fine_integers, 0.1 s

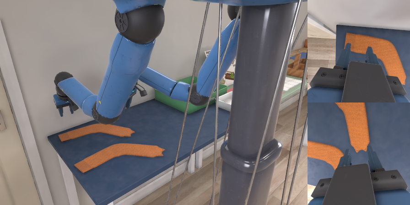R 550 13 971, 27 14 -95, 46 -89 0, 43. L 709 252 971, 50 -5 -87, -11 -99 0, 40. Base. Camera -395 552 1477, 72 -56 -41, -62 -78 -4
54993,1347,97125,-29463,-7168,-4633,4259,70856,25232,97130,30031,-1602,8037,4005,0,0,0

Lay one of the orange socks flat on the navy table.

55620,1536,94891,-29458,-7165,-4636,4259,71356,25423,94976,29931,-1605,8428,4004,-2,-9,-2
